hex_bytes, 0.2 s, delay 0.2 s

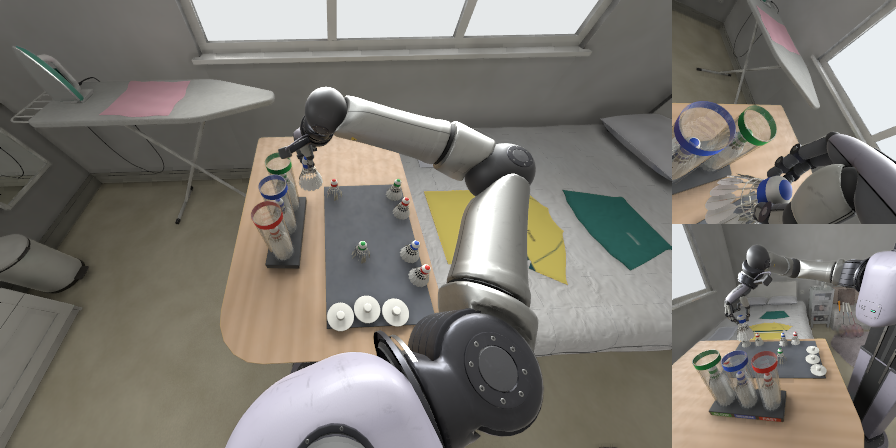R -73 389 433, 0 100 -1, -48 1 88, 21, tips 12 20 105, 20 53 106, 5 55 105, -9 34 54. Base. Head -21 57. Camera 734, 0 84 54, 100 0 0

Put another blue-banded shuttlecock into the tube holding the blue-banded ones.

9278CB8387F97E97AFEC4800800800800800800800800800800800800800800800800800
